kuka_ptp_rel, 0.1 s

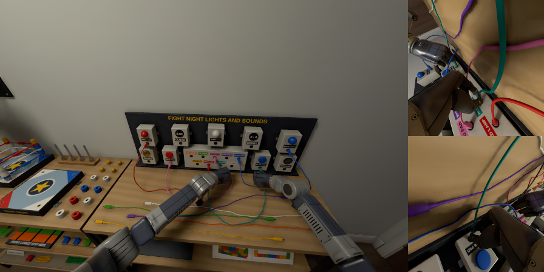R joints 51 46 -70 76 54 -39 -125, 676 -251 49, 94 -20 -27, 1 82 -57, 0, tips 15 37 124, 17 54 126, 6 44 66, -10 40 59, -21 40 53. L joints 10 43 -59 67 20 -28 -75, 677 -34 51, 94 9 -32, 0 96 27, 0, tips 15 -36 124, 17 -54 126, 6 -44 66, -10 -40 59, -21 -40 53. Torso joints 544. Base. Camera 123 6 626, 84 7 -54, 8 -100 0

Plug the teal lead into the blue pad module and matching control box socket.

R: SET_ring({ring_x 0.3, ring_y 1.7, ring_z -0.6})
L: PTP_REL {A1 0.01, A2 0.04, A3 -0.01, A4 0.00, A5 0.06, A6 -0.02, A7 -0.02}
L: SET_ring({ring_x 0.3, ring_y -0.7, ring_z -0.9})
L: SET_little({little_x -0.3, little_y -0.9, little_z -0.5})
